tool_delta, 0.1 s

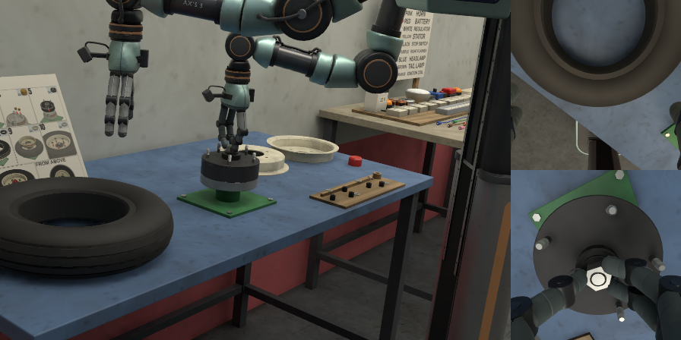R -21 380 1573, 0 100 0, -49 0 87, 13, tips 0 -16 145, 12 13 146, -12 17 146. L -222 272 1236, 0 100 0, -3 0 100, 126, tips 0 75 145, 12 -74 147, -12 -74 147. Base. Camera 528, 2 27 96, 100 -9 0

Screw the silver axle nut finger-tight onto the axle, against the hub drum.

R499501500500500558487t500513495i500494498m500489496 L500501500 B500500500
